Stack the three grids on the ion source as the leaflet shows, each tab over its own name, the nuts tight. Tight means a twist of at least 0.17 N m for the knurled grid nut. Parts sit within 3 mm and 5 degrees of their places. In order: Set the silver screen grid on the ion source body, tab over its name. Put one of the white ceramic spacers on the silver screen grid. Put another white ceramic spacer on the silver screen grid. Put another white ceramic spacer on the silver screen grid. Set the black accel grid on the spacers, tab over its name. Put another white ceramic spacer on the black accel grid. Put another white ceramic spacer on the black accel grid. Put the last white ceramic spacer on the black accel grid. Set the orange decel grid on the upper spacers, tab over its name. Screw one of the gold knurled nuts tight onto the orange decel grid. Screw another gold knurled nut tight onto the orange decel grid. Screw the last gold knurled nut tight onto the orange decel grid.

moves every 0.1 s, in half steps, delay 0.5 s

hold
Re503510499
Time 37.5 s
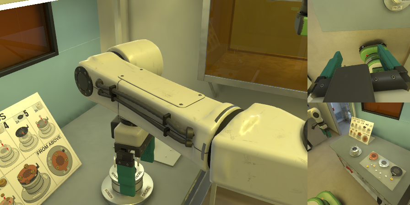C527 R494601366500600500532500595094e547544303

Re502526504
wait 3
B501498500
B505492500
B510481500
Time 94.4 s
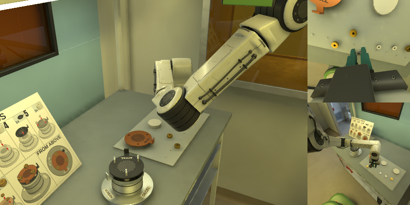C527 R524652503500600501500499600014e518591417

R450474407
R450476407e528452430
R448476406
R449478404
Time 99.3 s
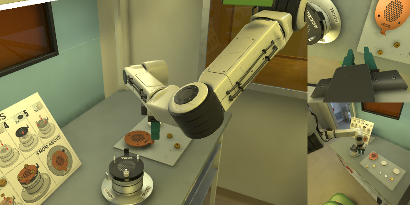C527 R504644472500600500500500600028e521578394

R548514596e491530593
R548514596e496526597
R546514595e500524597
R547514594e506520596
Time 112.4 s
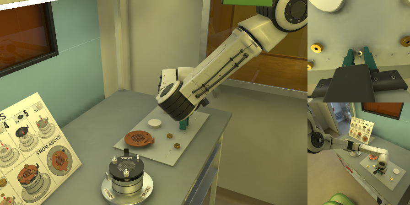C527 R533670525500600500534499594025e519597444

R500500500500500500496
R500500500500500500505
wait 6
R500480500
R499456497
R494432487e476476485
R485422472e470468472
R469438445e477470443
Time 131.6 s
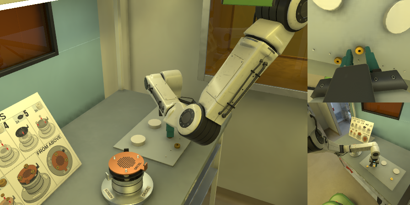C527 R517666505500600499498501600035e532605424

hold
hold
hold
R500500500500500500481
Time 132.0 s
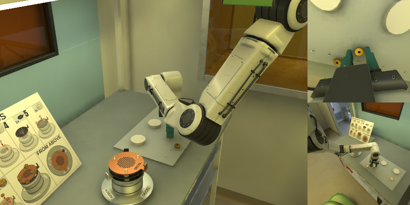C527 R517668506499600500499500600035e533606424

hold
hold
hold
hold
hold
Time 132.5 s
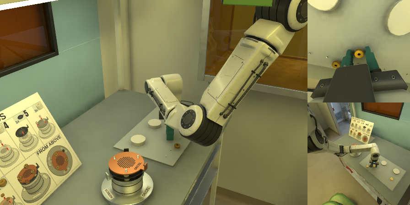C527 R517670506499600500499500600035e533606424

hold
hold
hold
hold
R502478501
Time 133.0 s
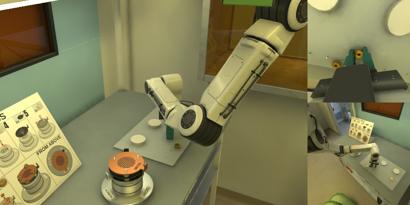C527 R517670506499600500499500600022e533606424

R501454498500498500500
R495430490500492500500
R489420476500486500500e486484482
R482438461498476499500e496488469
R478464448498466499500e512496463
R476478445500462500500
R476478445500464500500
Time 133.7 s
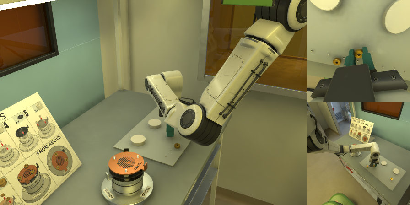C527 R517663505499600500498500600022e532605423

R476478445500464500500e504484455
R476478445500462500500e485466448
R474480444498462499500e485464448
R476478445499464497500e502476456
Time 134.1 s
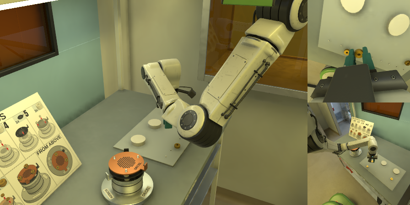C527 R513651496500600500478500597022e533603415

R476478445500464500500e503474454
R476478445500464500500e504474455
R476478445500464500500e507476459
R475478446500464500500e505470458
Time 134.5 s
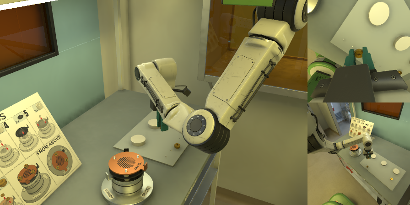C527 R508647484499600500452500587022e533598405

R474478444500464500500e508474460
R476478445500462500500e517484466
R476480445500462500500e511476464
R476484445500464500500e508472465
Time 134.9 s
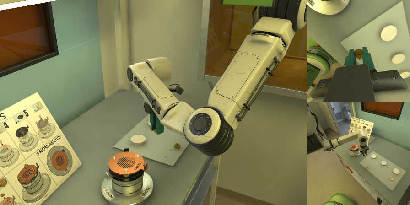C527 R502642472500600500430500571022e535593395

R474488444500464500500e516482470
R476490445500464500500
R476492445500464500500
R476496445498464499500
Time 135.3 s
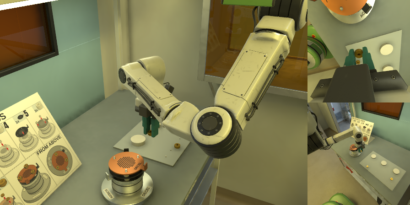C527 R497638460500600500413500549022e537588387

R476498445498462499500
R476500445499462502500
R475500446499464502500e520498487
R475500446500464500500e515496488
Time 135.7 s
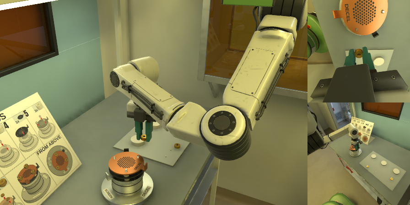C527 R492635448500600500403500523022e542586381

R476502445500464500500e515500491
R477508446500466500500e516504493
R482524461499474502500e514510500
R489536476499484502500e513514506
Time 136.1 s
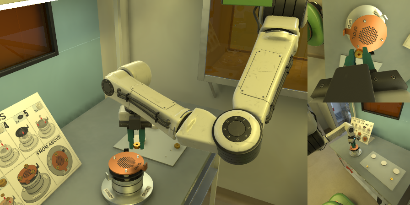C527 R486635436500600500400500495022e547586379

R496526491500492500500e508510505
R499508497
hold
R500500500
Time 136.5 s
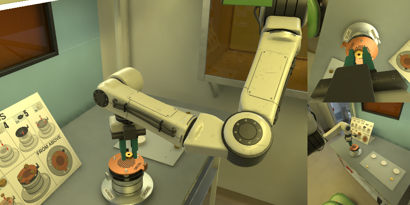C527 R481636424500600500405500470022e550587378

hold
R500504500
R500508500
R500510500
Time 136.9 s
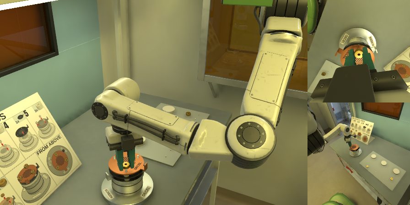C527 R480641422500600500406500465022e551588379

R500510500
hold
hold
R502498501
R502490501
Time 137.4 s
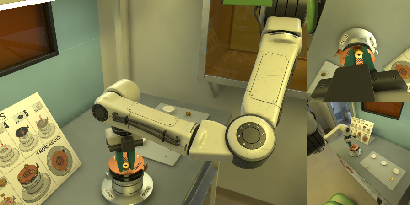C527 R480643422500600500406500465022e551589379

R500488500
hold
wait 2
R502504501
R502508501502500501500
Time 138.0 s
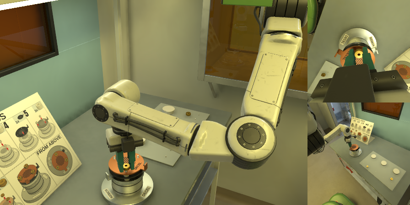C527 R481642422500600500406500465022e551589379

R500510500
R500510500
R500506500
hold
hold
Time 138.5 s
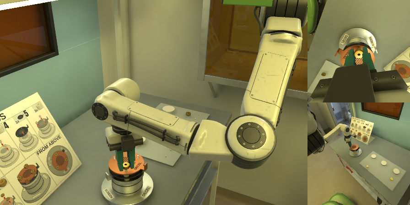C527 R481642422500600500406500465022e551589379

R501500498500544500500e491478485
R498500499500588500500
R498500499500606500500e479454473
R500500500500608500500
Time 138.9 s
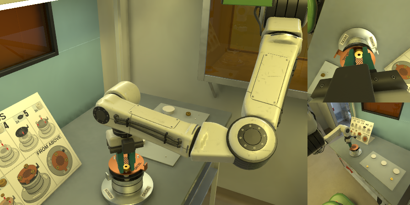C527 R481643422500600501406500465022e552590379

R500500500498610499500
R500500500497610501500e477454481
R500500500500608500500
R500500500500608500500
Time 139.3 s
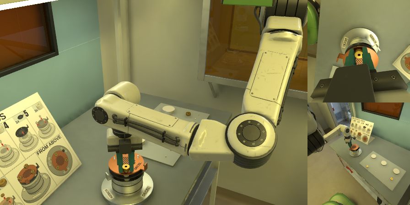C527 R480643422500600501400500506021e549583375

R502500501500608500500e480460487
R502500501499608502500
R502500501499608502500
R503500499498608499500e480462494
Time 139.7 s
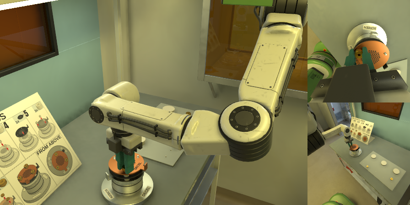C527 R480644422500600501436500577021e545574371

R503500499498608499500
R503500499498608499500
R503500499498608499500e481466497
R503500499500608500500
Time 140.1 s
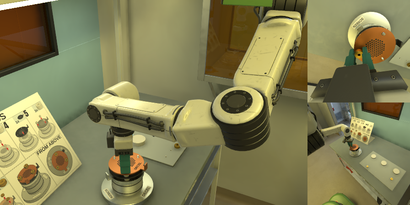C527 R480644423500600500511500599021e541567369

R501500498499608502500
R501500498499608502500e484466499
R501500498499608502500
R501500498499608502500
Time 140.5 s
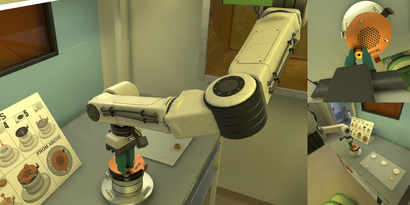C527 R480644423501600500579500561021e537559368

R501500498499608502500
R501498498499608502500
R501498498499608502500e486472503
R501498498499610502500
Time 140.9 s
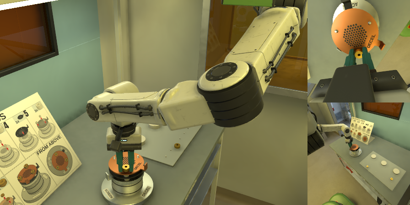C527 R480644423500600500599500485021e534553368

R499498497500610500500
R499498497500600500510e504504498
R499498497499564502507
R500498500499524502500
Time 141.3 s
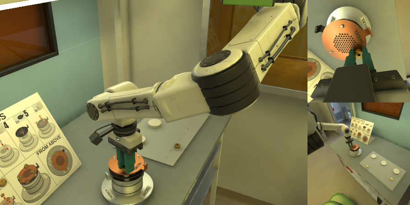C527 R481644423500600500558500418021e531548368

hold
R502500501500500500500
R500500500
hold
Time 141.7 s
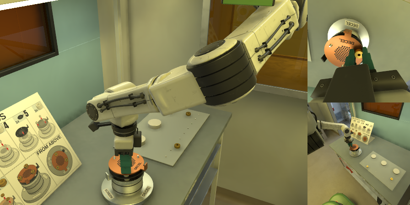C527 R481644423500600500487500401021e531547368

hold
hold
R500500500500454500500
R500500500500408500500
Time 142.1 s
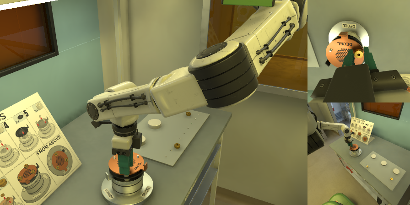C527 R481644422499600500482500402028e531547368

R500500500500390500500
R502500501500388500500
R500498500500388500500
R500498500500388500500
R500500500500388500500e513528501
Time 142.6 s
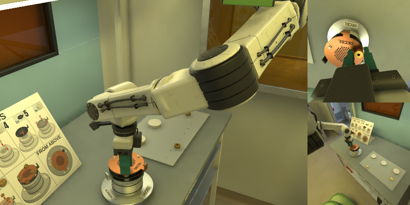C527 R481644422499600500515500401028e532549368

R499500502500390500500
R500500500500390500500
R500500500500388500500e515530502
R500500500500388500500
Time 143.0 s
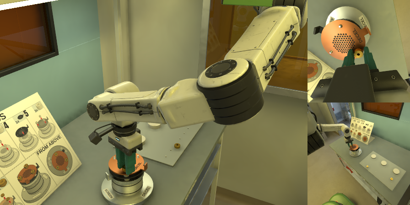C527 R481643422500600500583500445028e536556368

R500500500500388500500
R502498501500388500500e519534507
R500498500500390500500
R500500500500390500500
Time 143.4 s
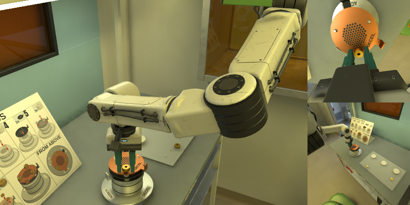C527 R480644422500600500597500525028e539563368

R500500500500388500500e519540512
R500500500500388500500
R500500500500388500500
R502500501500388500500e518542521
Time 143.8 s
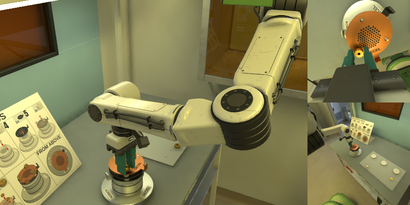C527 R480643422500600500547500588028e543570370

R500500500500390500500
R500500500500390500500
R502500501500388500500e520544529
R502498501500388500500
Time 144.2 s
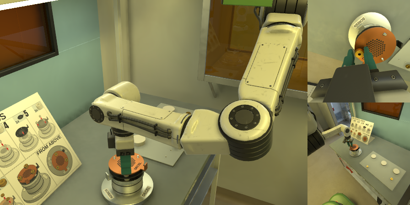C527 R480644422500600500466500594028e547580373

R500498500500390500500
R500500500500390500500e516542538
R500500500500394500490
R500500500500426500500
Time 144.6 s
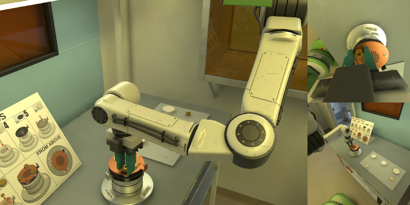C527 R481644422500600500407500538028e551589379

R500500500500462500500
hold
R500500500499496502500
hold
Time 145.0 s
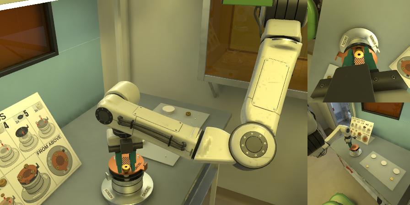C527 R480643422500600501409500458028e555599387

hold
hold
hold
R500500500500546500500e490476475
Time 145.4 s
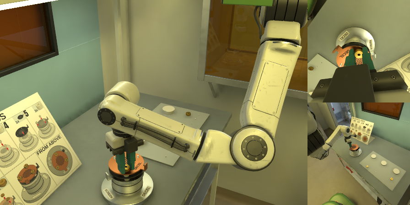C527 R481644422500600500418500443021e556601390

R500500500498592499500
R500500500498610499500
R500500500500612500500e481454459
R500500500500610500500
R502500501498610499500
R502500501498610499500e479452470
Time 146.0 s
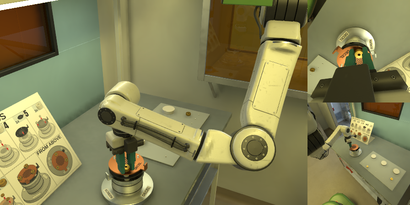C527 R481644422500600501407500463021e554597385

R502500501500610500500
R502500501500610500500
R503500499498610499500e478454479
R503500499498610499500
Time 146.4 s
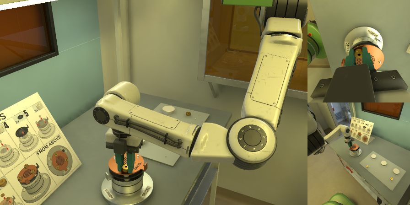C527 R480644422500600500410500543021e550587378

R503500499498610499500
R503500499498610499500e481458486
R503500499497610501500
R504500498497610501500
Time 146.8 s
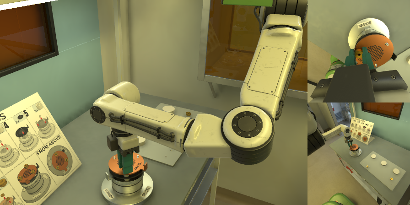C527 R480644423500600501471499596021e546578373

R504500498498610499500e481462493
R502500497498610499500
R502500497498610499500
R502500497498610499500e481464497
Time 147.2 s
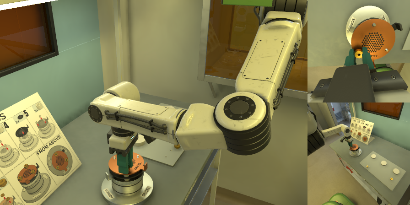C527 R480644423500600500550500586021e542569370

R501500498497610501500
R501500498497610501500
R499500497497610501500
R499500497500610500500e483468501
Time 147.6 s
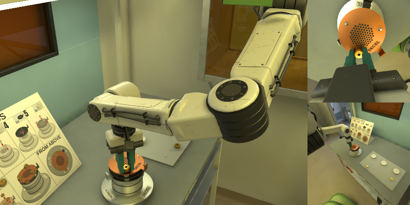C527 R480644423500600500598500522021e538562368

R499500497500610500500
R499500497499610502500
R499500497499602502510
R498500499499566502507
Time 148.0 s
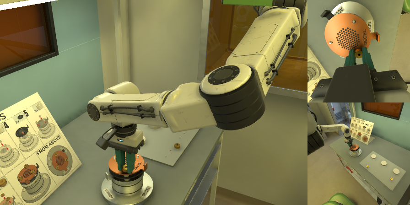C527 R481644423500600500583500444021e535555368

hold
R498500499499504502500
hold
hold
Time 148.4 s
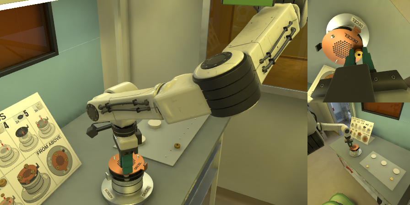C527 R481644423500600501515501401021e532550368

hold
hold
hold
hold
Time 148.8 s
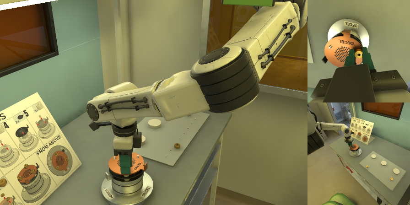C527 R481644423499600500495500400021e532549368

R502500501500456500500e499502502
R502500501501412498500
R500498500501396498500
R500498500500396500500
R500500500500396500500
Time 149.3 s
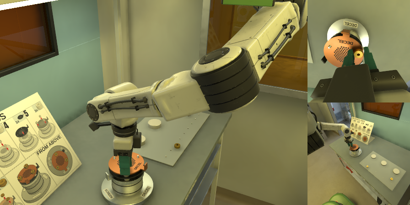C527 R480644422499600500496500400028e532549368

R500500500500396500500e512524500
R500500500500396500500
R501498503500396500500
R502500501500394500500
